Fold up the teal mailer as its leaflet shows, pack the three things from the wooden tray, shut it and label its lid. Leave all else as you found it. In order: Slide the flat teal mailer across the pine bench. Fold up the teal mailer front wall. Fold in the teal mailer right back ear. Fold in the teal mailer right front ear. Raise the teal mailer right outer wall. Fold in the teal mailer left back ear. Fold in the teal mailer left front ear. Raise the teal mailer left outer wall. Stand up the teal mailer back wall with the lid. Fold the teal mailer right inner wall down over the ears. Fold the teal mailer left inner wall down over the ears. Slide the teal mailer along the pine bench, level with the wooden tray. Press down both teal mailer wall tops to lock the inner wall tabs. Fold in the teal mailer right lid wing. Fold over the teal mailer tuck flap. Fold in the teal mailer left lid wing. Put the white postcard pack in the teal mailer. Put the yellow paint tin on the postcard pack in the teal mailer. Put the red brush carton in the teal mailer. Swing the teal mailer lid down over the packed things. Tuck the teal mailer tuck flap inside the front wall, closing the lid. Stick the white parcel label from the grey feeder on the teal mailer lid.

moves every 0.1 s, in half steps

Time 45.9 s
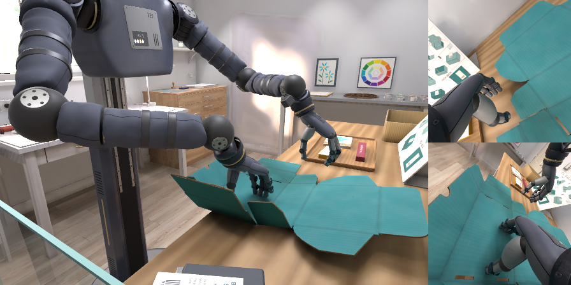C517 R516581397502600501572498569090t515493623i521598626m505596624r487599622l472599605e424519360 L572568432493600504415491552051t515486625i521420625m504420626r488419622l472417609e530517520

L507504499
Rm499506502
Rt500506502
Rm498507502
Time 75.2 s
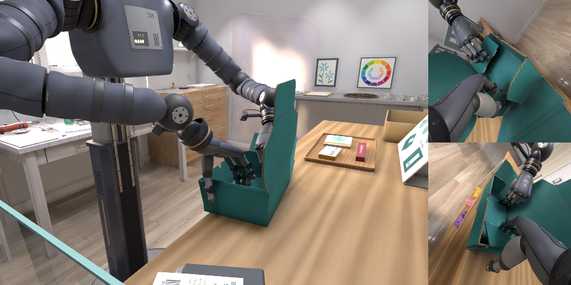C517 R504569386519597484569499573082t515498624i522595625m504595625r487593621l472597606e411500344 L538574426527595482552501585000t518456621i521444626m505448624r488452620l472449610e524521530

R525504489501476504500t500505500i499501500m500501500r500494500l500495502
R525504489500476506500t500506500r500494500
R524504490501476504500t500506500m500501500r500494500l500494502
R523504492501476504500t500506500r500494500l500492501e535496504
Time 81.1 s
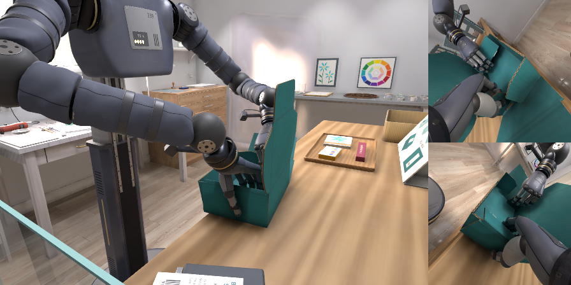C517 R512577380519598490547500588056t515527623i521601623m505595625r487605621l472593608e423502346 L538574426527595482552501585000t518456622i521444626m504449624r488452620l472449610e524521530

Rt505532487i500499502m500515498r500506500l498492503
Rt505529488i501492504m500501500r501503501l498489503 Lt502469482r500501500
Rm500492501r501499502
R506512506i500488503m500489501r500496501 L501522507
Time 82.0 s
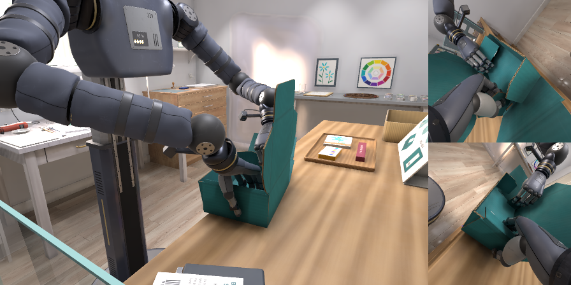C517 R511577380519598490546500589057t515529623i521604623m505596625r487607622l471593608e423502346 L538574426527595482552501585000t518456622i521444626m504449624r488452621l472449610e524521530

Rt500496503i501514494m500514499r499512495
Rt501497503i502515494m500518497r498517493
Rt502500503i502516493m500518497r499512495
Rt503502501i501507496m500509499r500501500
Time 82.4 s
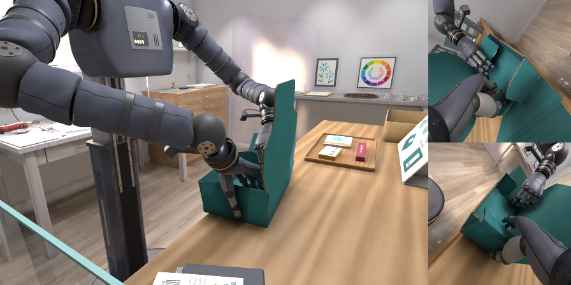C517 R512577381520598491546499589081t515522626i523620617m505615622r486621616l471590609e423502347 L538574426527595482552501585000t518456622i521444626m504448624r488452621l472449610e524521530

R501512496t504507499i500499500m500501501r500495503
Rt504511497i499496502r500495503
Rt505512495
hold
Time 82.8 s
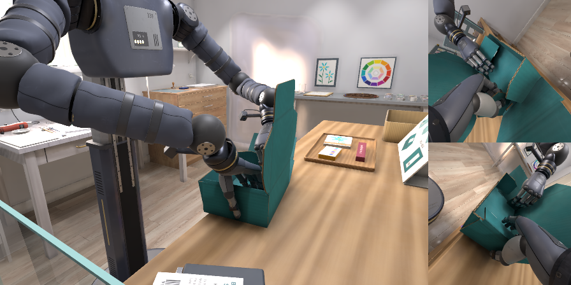C517 R512578381520597490546499589077t517523625i522617618m505614624r486616619l471591609e423502347 L538574426527595482552501585000t518456622i521444626m504449624r488452621l472449610e524521530

hold
Rt505504500i500499500r500499500
Rt506506500
Rt506509500
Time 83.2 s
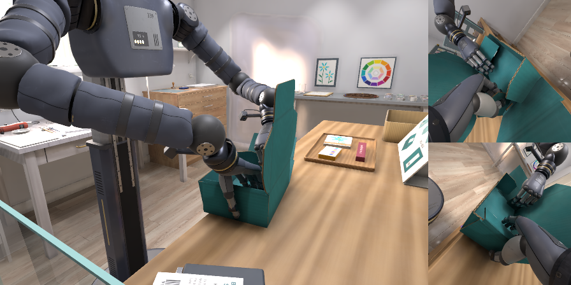C517 R512577381520597491546499589078t519523625i522616618m505614624r486615619l471590609e423503347 L538574426527595482552501585000t518456622i521444626m504449624r488452621l472449610e524521530

R500508497500502506500t505511500
R496502499504502513500
R494494500508502520500t504510499
R493488501510500524500 Lr500503499
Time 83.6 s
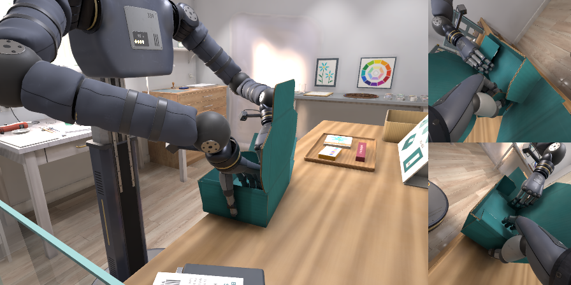C517 R511576381512599494545500589075t521525626i522616618m505614624r486615619l470591609e424502347 L538574426527595482552501585000t518456622i521444626m504449624r488452621l472449610e524521530

R493484501510500524500
R496482501510500521500 L500522506
R496482501510500521500l499495501
R496482501510500521500l499498500e524486501
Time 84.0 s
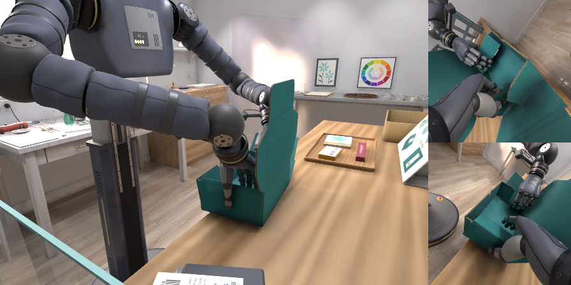C517 R508572382496600502544500590072t522528626i522616618m505614624r486615619l468587610e428500347 L538574426527595482552501585000t518456622i521444626m504449624r488453621l472449610e524521530

R496482501510500518500l498500500
R497490503506500511500t500505499l498501499
hold
R501502501500500503500t500504499
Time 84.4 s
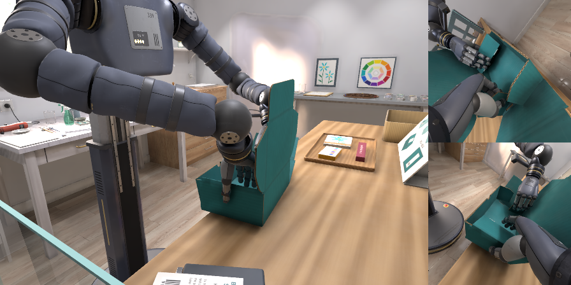C517 R507570382489599505544500590071t522529626i522616618m505614624r486615619l466588608e431498347 L538574426527595482552501585000t518456622i521444626m504449624r488453621l472449610e524521530

hold
hold
Rt500511499i500493504m499491502r502492503l507493501
Rt502524494i500483506m499482503r501486504l506487502
Ri500483505m499482502r500482505
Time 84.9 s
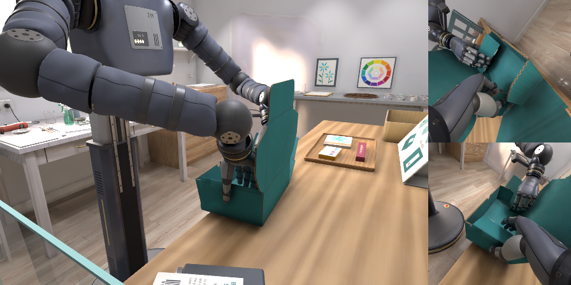C517 R507570382489599505544500590061t522531626i522609622m504606625r487608622l470584609e431498347 L538574425527595482552501585000t518456622i521444626m504449624r488453621l472449610e524521530

R504502501i502483504m499484502r497482503l499493501
Rt501521493i503482502m498482500r496482502l498496500
Ri504482502m498482500r495481501l498498500
Ri504482500m498482499r495481501l499501500 Lr501504498
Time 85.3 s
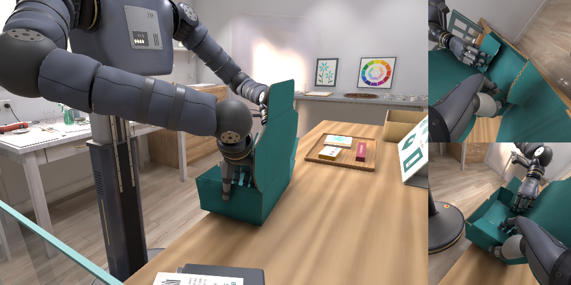C517 R507570383489599506543499590050t523530627i525592625m502597626r483594624l469579610e431499347 L538574426527595482552501585000t518456622i521444626m504448624r488452621l472449610e524521530

Rt500524492i502482500m498482499r496481500l503496500
Ri500482499m499483498r498482500
Ri497483499m501483498r500484499
hold
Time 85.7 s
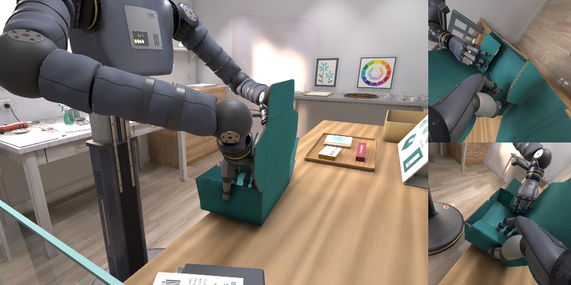C517 R507569384490599507542498591046t522526627i527585625m500590625r478588624l472575610e431499347 L538574426527595482552501585000t518456622i521444626m504448624r488452621l472449610e524521530

hold
R503508492492506503500t493516496i494496500m504498500r505500499l500509499
R501510493489506503500t496532488i494488499m504494499r509507498
R501512496486506503500t497539484i495484498m503492499r508505498
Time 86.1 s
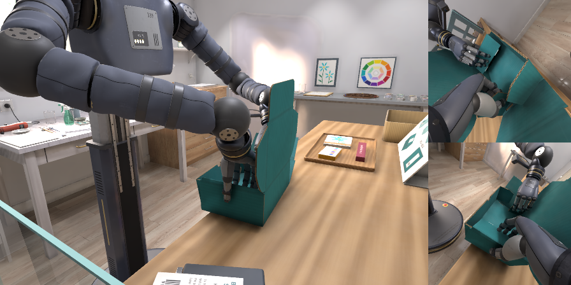C517 R507569383491600504544501590047t519528627i523587625m503592625r485591623l472583609e431498347 L538574426527595482552501585000t518456622i521444626m504449624r488453621l472449610e524521530

R501512499486506503500t500532488i497485499r504501499
R504514501484504501500t501524492i498487500m500491500r502500499
R506516500483504503500t501519494i498490500m500493500
R506518500483504503500t502515496i498493501m499496501
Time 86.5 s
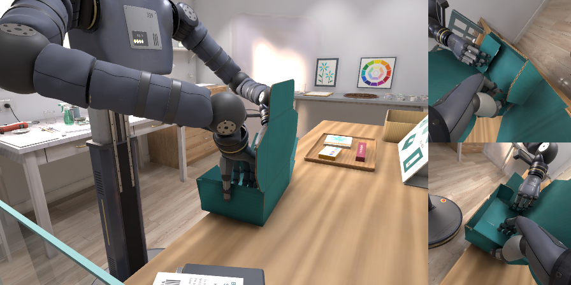C517 R507569384492600498546506588048t517526626i524586625m504591624r488592622l472584609e430497346 L538574426527595482552501585000t518456622i521444626m504449624r488453621l472449610e524521530

R504520499483504503500t498517496m501496501r500499500
R504522499482504504500
R504524499482504504500
R503524497
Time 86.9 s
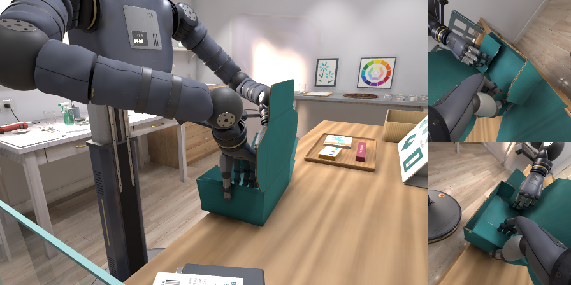C517 R507569384493599492548510587050t516524627i523587625m504590624r488591622l472584609e430496346 L538574426527595482552501585000t518456622i521444626m504449624r488453621l472449610e524521530

hold
hold
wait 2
R499520493492502503500t499516496i498495500m500498501l500501500
R494514492494504503500t499499499i498501501m500501501r500502500l500506500
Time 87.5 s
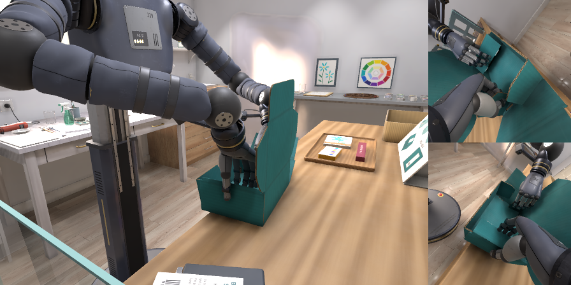C517 R507569384494600492549510587050t516525627i523587625m504591625r488591622l472585609e429496345 L538574426527595482552501585000t518456622i521444626m504449624r488453621l472449610e524521530

R493508490496504501500t499480499i498507501m500504501r500504500l501509499 L501524504
R492504492496504501500t500473498i498508500m500504500r500505500l501509498
R492500492499504501500t500476498i498507499m500503500
R492496492501504499500t500488498i499505499m500502500l499504498
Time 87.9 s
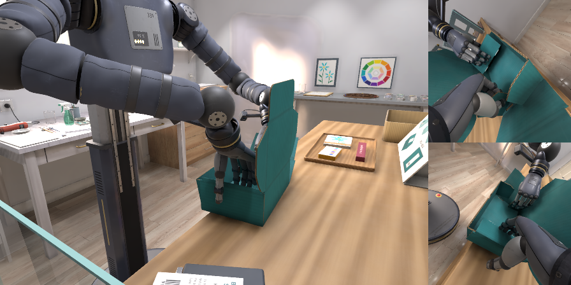C517 R505568383495600493552508585083t515499625i520596625m504597625r488596622l473595607e426495344 L538574426527595482552501585000t518456622i521444626m504449624r488453621l472449610e524521530

R493494493503504497500t500496499 L501526507
R493492496503504497500i501500500m500499500
R492494500503508497500i501498500m500498500l500499501
R489498506503512497500
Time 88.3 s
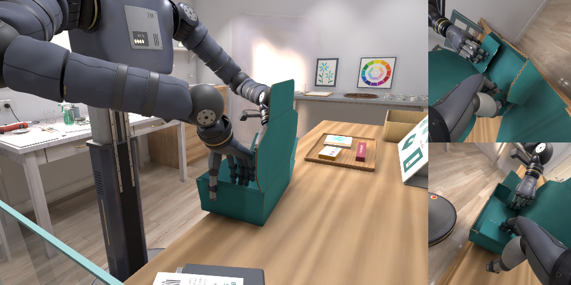C517 R503566383498600496556505583085t515498624i521596625m504598625r488596622l472597606e421495343 L538575426527595482552501585000t518456622i521444626m504449624r488453621l472449610e524521530

R487502510501516499500i500499500m500498500l501499501
R486504511501516499500m500498500l500501500e480494494 L500528506
R486504511503516500500m501498500e480492494
R486502511503518500500m501498500
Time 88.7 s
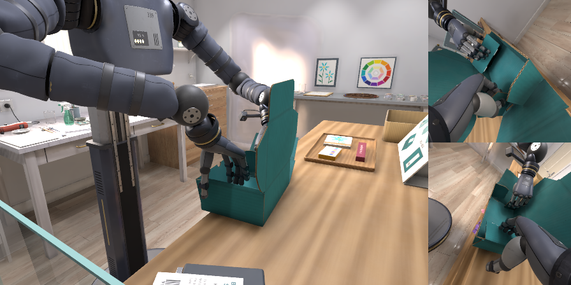C517 R499566386498600497566503575084t515498624i521596625m504596625r488596622l472597606e416493341 L538575425527595482552501585000t518456622i521444626m504449624r488453621l472449610e524521530

R486504514501518499500m501498500
R486504514501518499500 L501530507
R484502516503522500500
R484502518503528500500
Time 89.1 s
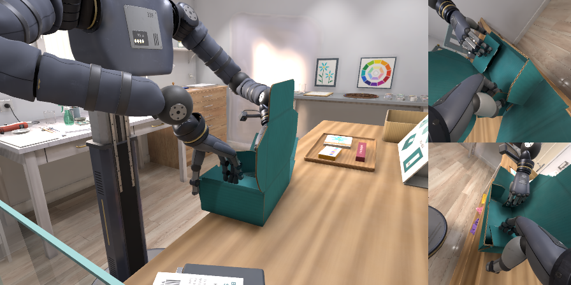C517 R495567390499600499577501564084t515498624i521596625m505596625r488596622l472597606e411493341 L538575425527595482552501585000t518456622i521444626m504449624r488453620l472449610e524521530

R486504523501532499500m499499501
R489502523501534499500
R491502523501536501500 L501532507
R499502521501538501500
